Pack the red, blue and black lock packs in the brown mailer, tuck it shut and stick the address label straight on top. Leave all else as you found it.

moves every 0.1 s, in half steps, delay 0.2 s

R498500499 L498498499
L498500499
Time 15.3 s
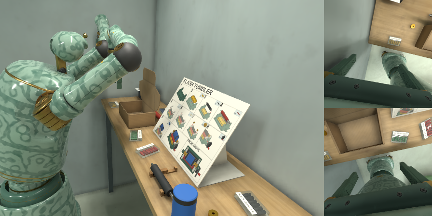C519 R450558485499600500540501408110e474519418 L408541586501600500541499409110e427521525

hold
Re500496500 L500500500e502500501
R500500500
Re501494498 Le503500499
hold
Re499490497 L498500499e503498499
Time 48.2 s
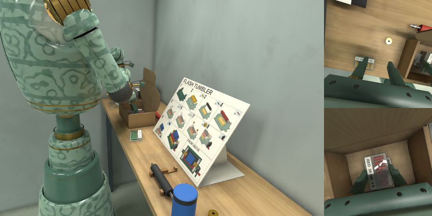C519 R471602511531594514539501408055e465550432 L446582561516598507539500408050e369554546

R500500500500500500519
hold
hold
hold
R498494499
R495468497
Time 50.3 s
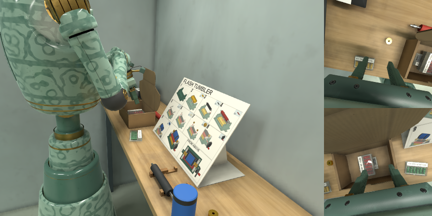C519 R471582498530594514539501408055e462554422 L445582561516598507539500408050e369554546

B453493499
B450493499
B453494498
B462495499
B476496499
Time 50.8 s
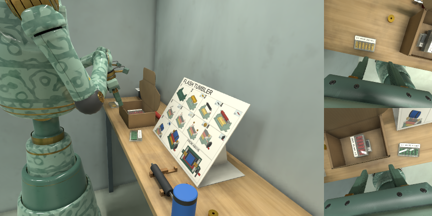C519 R449582484531594514539501408055e439554408 L424582547516598507539500408050e347554533

hold
hold
L505502503
hold
hold
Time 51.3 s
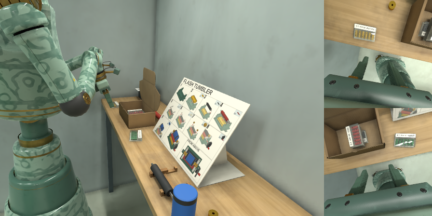C519 R445582481530594514539501408055e434554405 L419583544516598507539500408050e343554530

hold
hold
hold
hold
R526486497503480499500 L524486505498520495500
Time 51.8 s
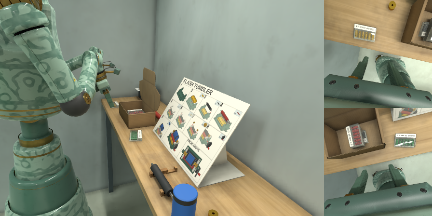C519 R444582481531594514539501408055e434554405 L419582544516598507539500408050e343554530

R555474497504462497497 L549474514496538489500
R569470497504456497500 L560470515496544489500
R564470497504454497500 L558470514496544489500e546492532
R561470495504454497500 L554468514495544488500e549492527
R563470496505454498500 L554468514495544488500e550488525
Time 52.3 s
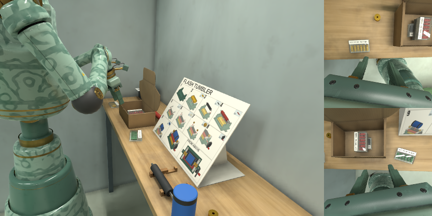C519 R458576480526593526566503425052e450547398 L431576547524597498508496400050e351552538

R564470497505454498500 L556468513497546487500e550486525
R564470494504456496500 L556470513497544487500e554486523
R562470493504456496497 L554470514496544489500e554484521
R561470495504454497500 L552468513496544489500e557480520
R562470493504454497500 L552468513495544488500e559478516
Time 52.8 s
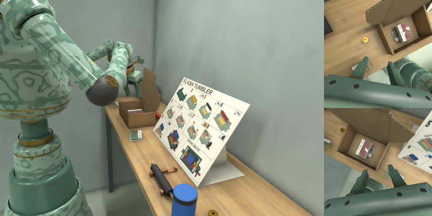C519 R473568479515591538589503455052e461539390 L444569551529594484469494405050e363549544

R562470493504454497500 L552470513495544488500
R562470493504456497500 L552470513497544487500
R562470493504456497500 L552470513497544487500
R560470492504454496500 L552468513496544489500
R555472492504458496500 L547470513496540489500e565464504
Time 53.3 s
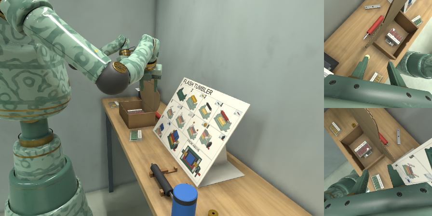C519 R491560478499590544600503497049e469530386 L459560555528591468431496428050e379542549

R533484497504474497500 L528482507499524493500
R510494498
L498498499501500498500
hold
R500500500
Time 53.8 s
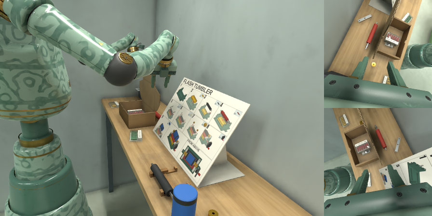C519 R500555477489588546598501522049e473524389 L467556557524588460416499446050e392535550

R501504503 L501504498500500500497
R500524513499494502500 L506522492500506500500
R497544523499488502497 L514544485500512500500
R499554529499488502500 L519554480500514500500
R500554527500490500500 L518552482501512498500
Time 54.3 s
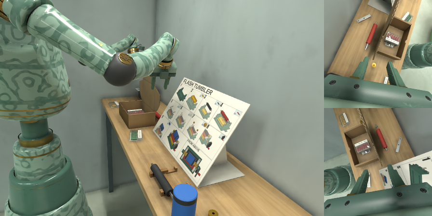C519 R500561480486588545596502526047e472525393 L469561555523588459413499450047e394536547

R496540521500492500500 L513538484501508498500e517510471
R496524512 L506524488
R497510505 L501512494
hold
hold
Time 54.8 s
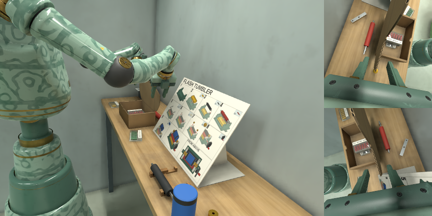C519 R500570484483588544595503532046e470528400 L472570552520588457410499456047e398538541

R500498500500500500469 L500498500500500500468
hold
hold
hold
hold
hold
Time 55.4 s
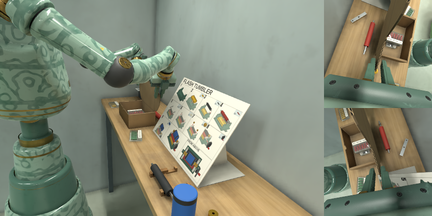C519 R500570485483588544595503532015e470528400 L472570552520588457410499456015e398538541

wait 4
R498498499500500500496 L498500499500500500496
hold
R500498500500500500497 L498498499500500500497
hold
R498500499500500500497 L500500500500500500497
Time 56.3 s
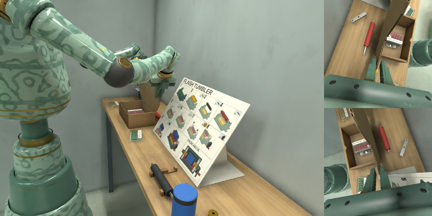C519 R500570485483588544595503532006e470528400 L472570552520588457410499456007e398538541

R498500499
hold
hold
R496500500501508498500 L495500497500492500500
R489500499501524498500 L490500493500476500500
R483500498501534498500 L488500489500466500500
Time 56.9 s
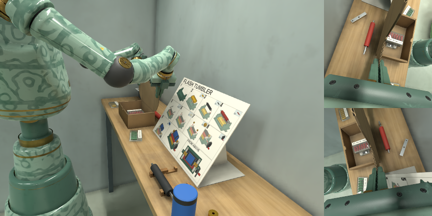C519 R500570485483588544595503532002e470528400 L472570552520588457410500456002e398538541

R480500499501536498500e483524476 L487500487500464500500
R479500501501538498500 L488502487500462500500
R481500502501538498500 L489502486499462502500e470528476
R480500504503536499500 L489502486499462502500e474526471
R481500506502536501500 L490502484499464502500
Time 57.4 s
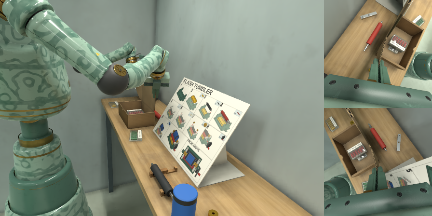C519 R496570484498589546600500503002e467533393 L469570550533588466427501432002e389545538

R483500507502538501500 L493502483499464502500
R483498507502538501500 L493502483499464502500
R483498507500536500500 L493502483499464502500
R484500510500536500500 L496502482498464504500e490516466
R486500511502536501500 L496502480498464504500e495514462
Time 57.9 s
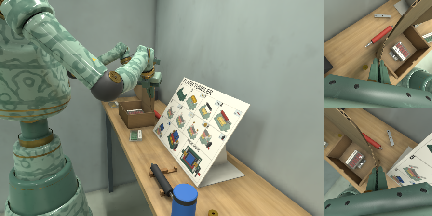C519 R492570485517588544593500464002e462537393 L466570546544588481459501409002e380553530

R485500512502536501500 L496502480499464502500e495514462
R485500512502536501500 L498502481497464501500
R485500512503536499500 L498502481497464501500
R485500512503536499500 L499502479498464499500
R485500512503534499500 L499502479499466497500
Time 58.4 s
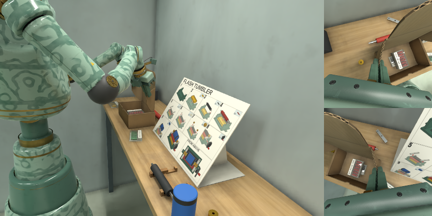C519 R488570487532588535575500434002e457542399 L465570542547588498494501400002e379556519

R485502512504534497500 L497504479500466496500
R485502512505534494500 L497506479499466493500
R481504511506534492500 L496506478500468491500
R481506511508532488500 L495508479500468487500
R479510507511526483500 L489514481503474481500
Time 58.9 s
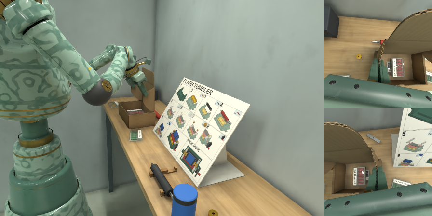C519 R484571489546585524548499412002e449546408 L464571538550585516528501404002e375559509

R475516501514516476500 L484520483506484474500
R474520498517508471500 L480524486509492469500
R475522496516504468500e492510467 L478526486510496467505
R476524495514502467500e495508470 L479526487511498465500
R478526495514500467500e493508474 L479528487511500465500
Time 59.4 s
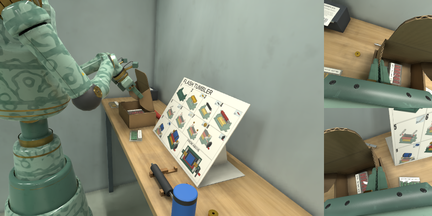C519 R479575490568570523531502405002e442551405 L461575534564570532545499411002e354560507

R480526495512496468500e496506478 L480528490512502468500
R484526492510494467500e496504480 L482530491514506469500
R486530493509494464500e496504487 L484530492516508468500
R488530494509492464500 L485530495518508469500
R492522494506494474500 L489526490514508478500
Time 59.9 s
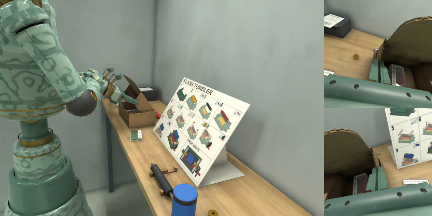C519 R474581488584544531533504406002e441552399 L456581532581544538544496410003e339558505

R497510496502496487500 L492516489505506491500
L497506492
hold
hold
R501498503498500499512
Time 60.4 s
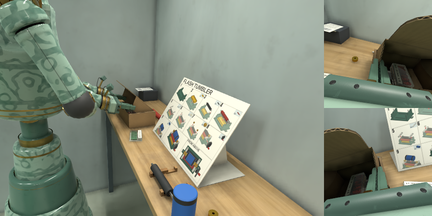C519 R472586486589526537537502407002e440553398 L454586532588525539541499409003e336557493

hold
hold
hold
R495498497499500502508
R481494493
